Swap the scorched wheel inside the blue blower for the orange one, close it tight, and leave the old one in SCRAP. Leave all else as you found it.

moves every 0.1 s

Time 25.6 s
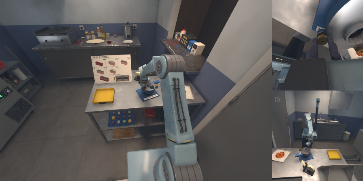C544 R512651406500600499546501589024e531552342 E494544

R505498499501444500500
R505498500501445500500
R505498501501445500500
R504498502500446500500
R504498503500448500500
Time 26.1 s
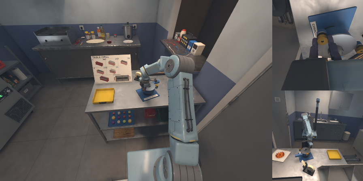C544 R515651406500600499447501585024e542554344 E494544

R503498504500447500500
R503498504500447500500
R501498504500454500500
R501498504500464500500
R500498502500478500500
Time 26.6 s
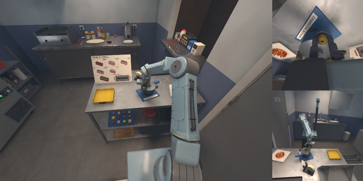C544 R516650408500600500402500518024e550558346 E494544

R500498501500491500500
hold
hold
R500500500500500500500
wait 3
R500500500500500500510
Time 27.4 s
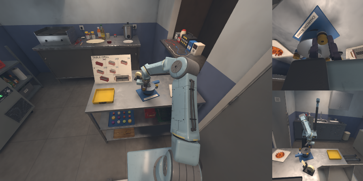C544 R516650408500600500401500513024e550558346 E494544

hold
hold
hold
R500500499500502500500
R501500498500509500500
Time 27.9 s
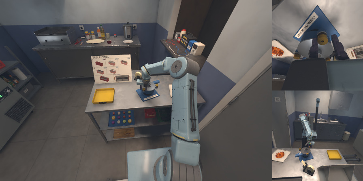C544 R516650408500600500401500516034e550558346 E494544

R502500497500519500500
R500501496500532501500
R498501495500542501500
R496500495500549500500
R495499495500552500500
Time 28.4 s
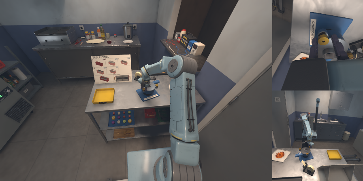C544 R515651406500600500437500577034e545555344 E494544

R494499496500553500500
R493500497500555500500
R492500499500555500500
R492500501500555500500
R493499502500555500500
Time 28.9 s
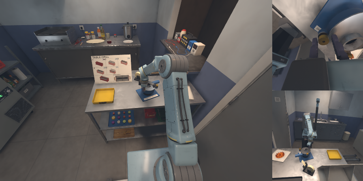C544 R512651405500600500535500594034e534552342 E494544

R493500503500556500500
R494500505500558500500
R495500507500558500500
R497500507500558500500
R499500507500557500500
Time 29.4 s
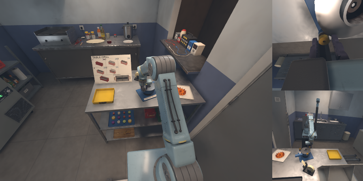C544 R509650408500600500599500512034e523553341 E494544

R500500508500558500500
R502501508500558501500
R504501507500557501500
R505500506500557500500
R506500505500558500500
